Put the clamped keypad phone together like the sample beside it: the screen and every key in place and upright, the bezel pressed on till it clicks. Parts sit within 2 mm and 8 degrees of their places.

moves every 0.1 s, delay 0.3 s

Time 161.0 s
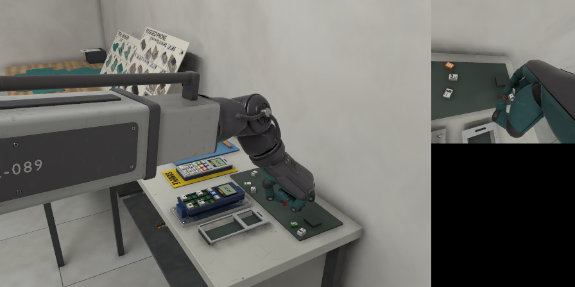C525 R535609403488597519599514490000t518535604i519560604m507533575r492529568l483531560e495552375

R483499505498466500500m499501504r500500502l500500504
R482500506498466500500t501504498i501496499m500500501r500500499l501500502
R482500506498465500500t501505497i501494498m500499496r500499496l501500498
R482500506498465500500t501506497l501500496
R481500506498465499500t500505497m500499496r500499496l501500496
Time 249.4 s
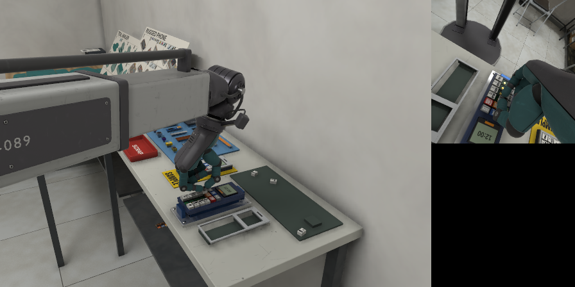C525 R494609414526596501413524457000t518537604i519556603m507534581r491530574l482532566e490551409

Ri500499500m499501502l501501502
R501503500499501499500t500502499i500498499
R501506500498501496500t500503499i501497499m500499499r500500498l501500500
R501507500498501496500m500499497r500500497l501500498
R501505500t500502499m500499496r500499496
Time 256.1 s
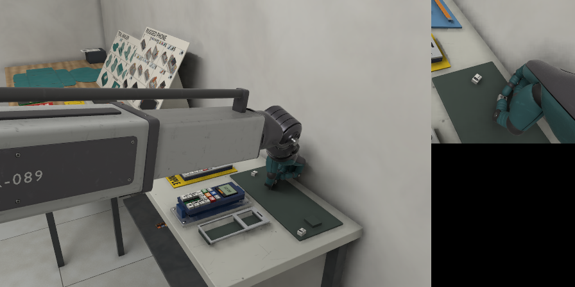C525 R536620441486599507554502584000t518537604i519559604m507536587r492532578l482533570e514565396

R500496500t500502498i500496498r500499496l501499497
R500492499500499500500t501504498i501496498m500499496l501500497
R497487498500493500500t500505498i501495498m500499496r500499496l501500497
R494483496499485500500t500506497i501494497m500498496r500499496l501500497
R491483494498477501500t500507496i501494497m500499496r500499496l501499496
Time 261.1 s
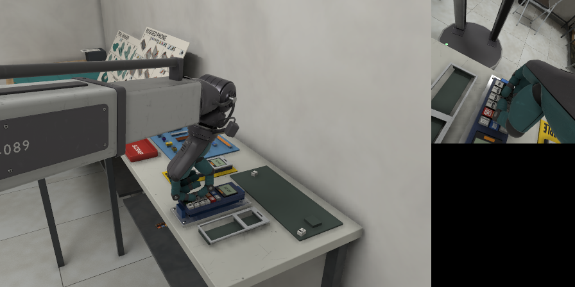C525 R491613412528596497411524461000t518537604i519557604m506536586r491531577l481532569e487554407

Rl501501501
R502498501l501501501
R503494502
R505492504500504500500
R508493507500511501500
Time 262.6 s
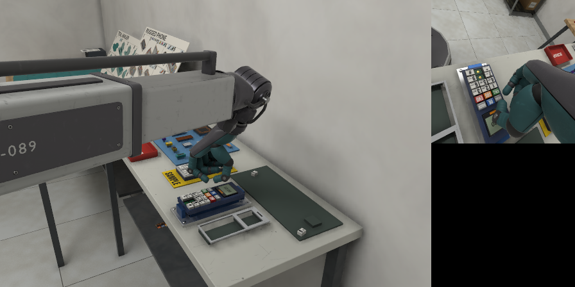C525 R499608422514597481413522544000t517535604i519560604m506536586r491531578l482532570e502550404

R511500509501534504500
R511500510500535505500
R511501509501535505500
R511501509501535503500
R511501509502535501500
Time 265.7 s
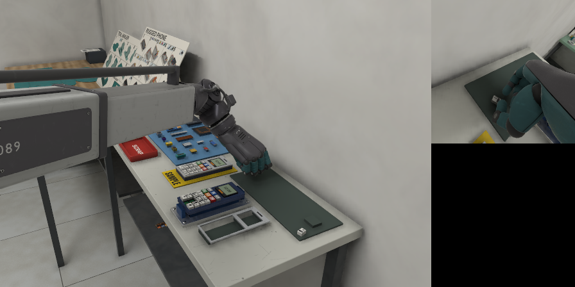C525 R524617449513597520581501441000t517535604i518560604m506536586r491531578l482532570e482563431

R501503500
hold
hold
hold
Rt500504500i500497500
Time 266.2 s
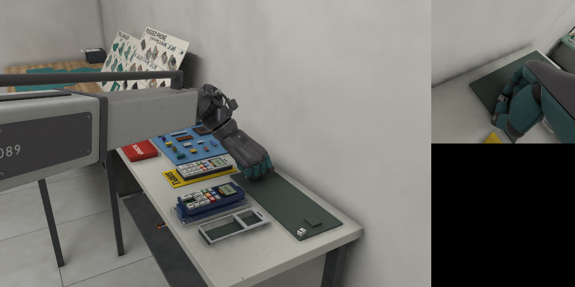C525 R525620451514597520580501440003t517532604i518563605m506537587r491531578l482532570e483567433

Rt500505500i500496499
Ri500495499
Rt500503500
Ri500498500
Rt500502500i500499500
Rt501500498i501497498
Rt501501498i501496498m500499498r500499497l501500498
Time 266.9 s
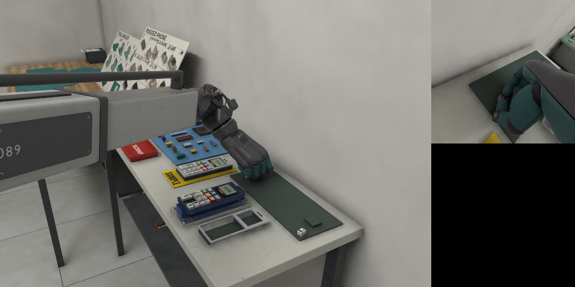C525 R525620451514597520580501440000t517537604i519559604m506536586r491531578l482532570e483567433

Rt501502498i501495498m500498496r500499496l501499497
Rt500504498r500499496l501499496
R501498499t500505498i501495498m500498496r500499496l502499496
R500495499i501495497m501498496r500499496l502500496
R500491499501496501500t500504498i501496498m501499496r500499496l502500496
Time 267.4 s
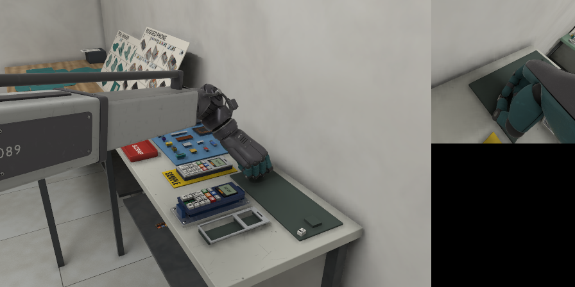C525 R525620451514597520580501440000t518537603i520557603m506536585r491531576l482532568e483566433

R499487498501490501500t500503498i500497498m500499496r500499496l501500497
R498486495500482501500t500502499i500498499m500499497r500499496
R497488493500473501500m500500498r500500497
R496490491500468502500l500500502
R494491490500467502500t500501498m500501502r500501500l500500503
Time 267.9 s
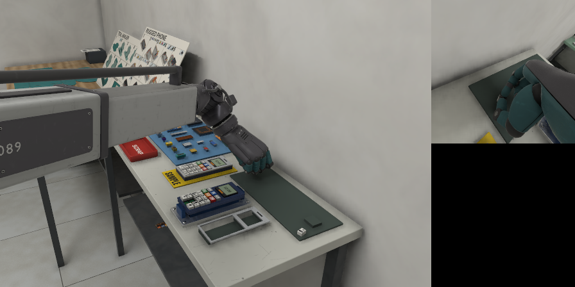C525 R525616450511597522584502446000t518537604i520556603m507533579r492529571l483531562e483563430

R493492490500467502500t500501499i500499500m500501503r500501502l500500504
R494493490500467502500m500501504r500501502l500501504
R493495490500467502500t500500499m500501504r500500502l500501504
R493496489500467502500i500499499r500500502l500501504
R493496489499467502500m500501503r500500502
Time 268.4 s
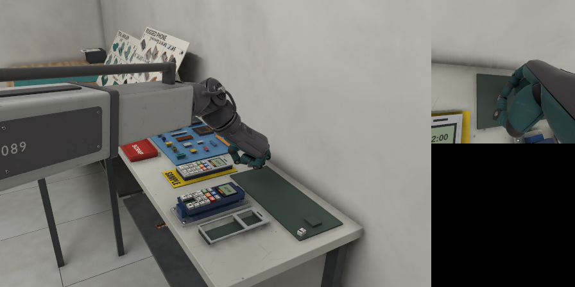C525 R521611446495597523600505502000t518537604i520556604m507534579r492530571l483531563e483557410

R492497490499466502500
R492498490499466502500
R492498490499467502500t500502500i500498499
R491498490498467502500t500502499m500499498r500500498l501500499
R491499490498466502500m500499497r500499497l501500498
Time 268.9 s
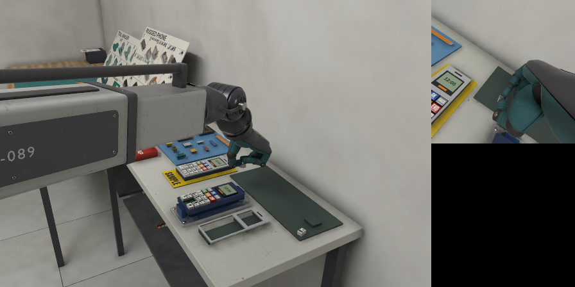C525 R516608440480597513579508561000t518537603i519556604m507535583r492530575l482532567e491554395

R491499491498466502500t500502499m500499497r500499496
R491499491498467501500t500501499
R491499490499467500500r500500499l500500501
R490499490500466498500m500500501
R489499490500466496500t499500500m499501502r499501501l500500502
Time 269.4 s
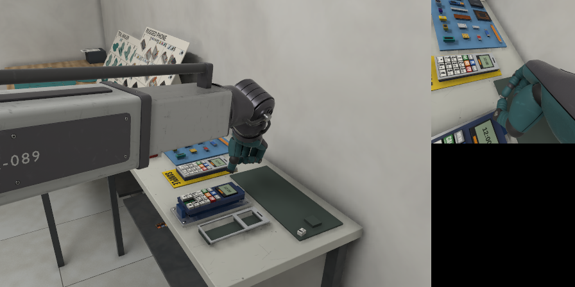C525 R510607434477597495527512596000t518537604i519557604m507534581r492530573l483531565e501552391

R488499489500467495500r499501502l500501503
R488500489500467495500i500499499m500501502
R489500490499467495500m500501502
R489500489498467495500r500500501
R489500489497467495500l501500501
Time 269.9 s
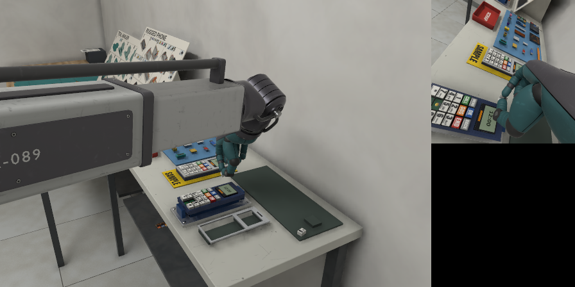C525 R505607428491598484465512593000t518537604i519556604m506535582r491531574l482531566e505551393

R489500489496467496500m500500501
R489501489495467497500l501500501
R489501489494467497500m500500501
R489500489495467498500
R489500489494467499500
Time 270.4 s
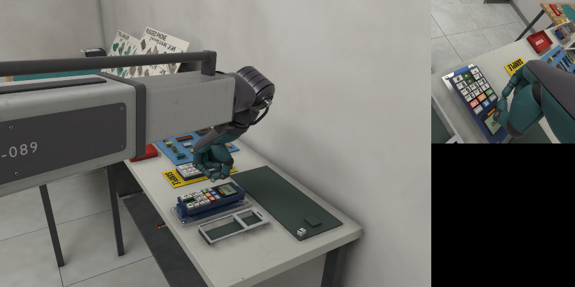C525 R499607422513598483419520555000t517537604i519556603m506535584r491531576l482532568e501549399

R490501489493467500500
R490502489493468501500
R491502488494470501500
R491504489496475501500
R492506490497481500500
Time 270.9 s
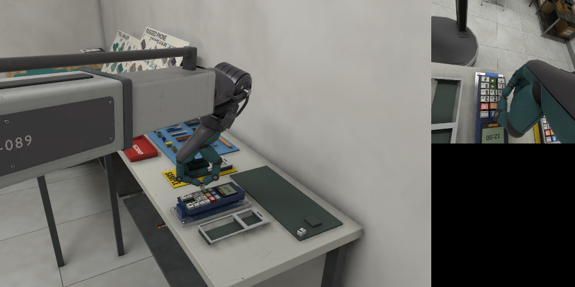C525 R493607416526596488404526494000t517537604i519556603m506535585r491531577l482532568e492549407

R494506493498488500500
R498503496
R500500499500500500500
hold
hold
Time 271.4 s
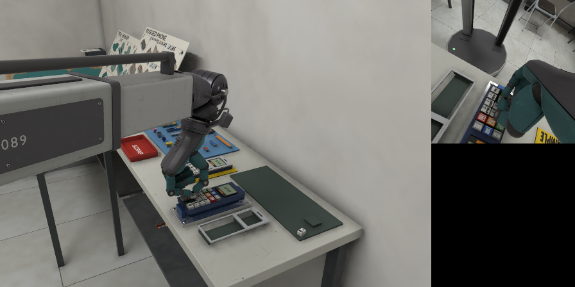C525 R488610411530595494415524453000t517537604i519556603m506535585r491531577l482532568e483552409

R501501500497501497500
R501502501494502495500
R501502502494503494500
R502502501494503494500
R501503500
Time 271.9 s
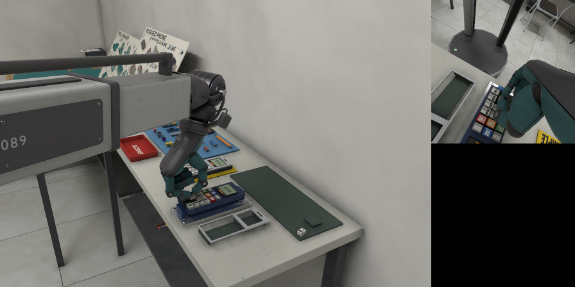C525 R488610410532594492415525453000t517537604i519556603m506535585r491531577l482532568e482553410

R501504500499500499500
R501504500
R501504499
R500502498
R500501498
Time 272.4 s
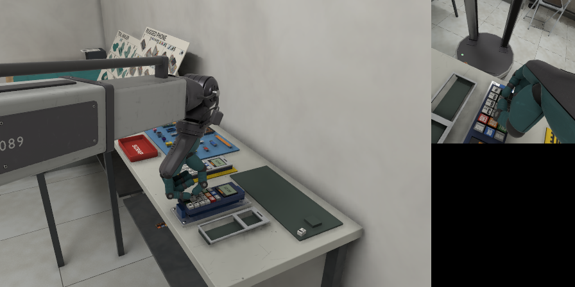C525 R489612411539591484416528454000t517537604i519556603m506535585r491531577l482532568e479555414

hold
R501500499
hold
hold
hold
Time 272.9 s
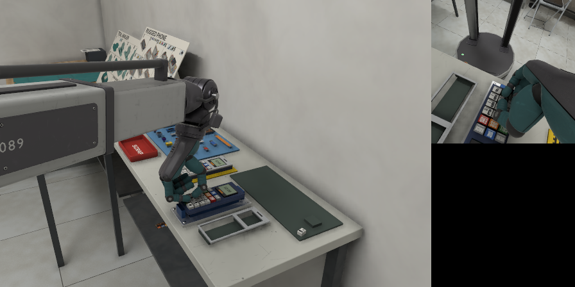C525 R488613410539591484416528454000t517537604i519556603m506535585r491531577l482532568e479556413

hold
Rt500499500i500501500
hold
Rt500498500
Rt500498500i499504501m500500501r500500501l500500501
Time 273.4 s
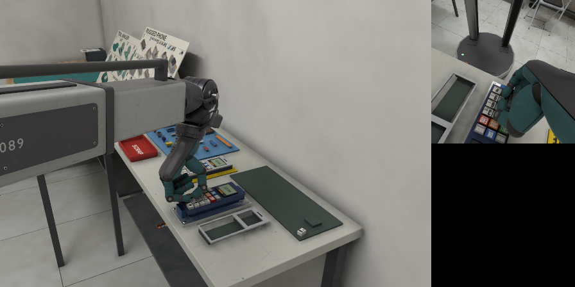C525 R488613410539591484416528454000t517537604i519556603m506535585r491531577l482532568e479556413

Rt500499500m500501501
Rm500501501l500501502
R501499499m500501501
R503496499
R505492498502501499500
